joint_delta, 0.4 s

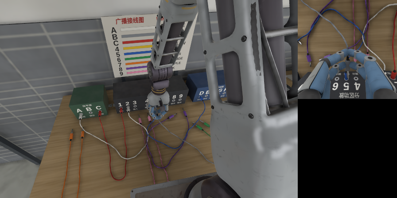R joints -9 31 129 0 24 -82, 643 64 96, -6 -1 -100, -2 100 -1, 0, tips 19 -3 146, 18 6 146, -18 12 144, -18 -11 144. Torso joints 486. Base. Head -10 47. Camera 251 176 637, 68 -12 -73, -17 -99 0

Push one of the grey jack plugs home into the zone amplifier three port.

R402546424518532589500t500531478i500457466m500463475r500537475 B500500500
